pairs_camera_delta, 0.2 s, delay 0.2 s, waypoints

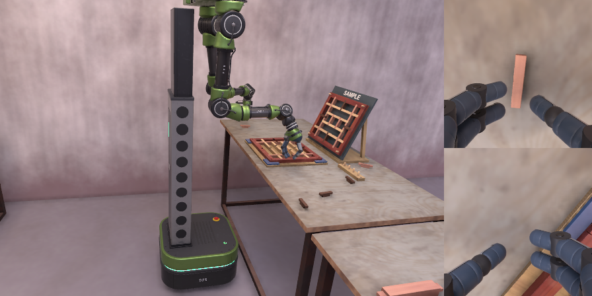R 365 42 1688, -5 94 34, -79 -24 56, 22, tips 0 -20 145, 12 20 147, -12 19 146. L 181 -228 2422, -5 94 34, 3 -34 94, 22, tips 0 20 145, 12 -19 147, -12 -19 147. Base. Camera 677, 5 -94 -34

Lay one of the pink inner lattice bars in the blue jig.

R: position x=+0 y=-1 z=+0 grip=-1 thumb thumb_x=+0 thumb_y=+0 thumb_z=+0 index index_x=+0 index_y=+0 index_z=+0 middle middle_x=+0 middle_y=+0 middle_z=+0 | L: position x=-2 y=+28 z=+10 grip=+1 thumb thumb_x=+0 thumb_y=+1 thumb_z=+0 index index_x=+0 index_y=+0 index_z=+0 middle middle_x=+0 middle_y=+0 middle_z=+0 | base forward=+0 left=+0 turn_left=+0.0
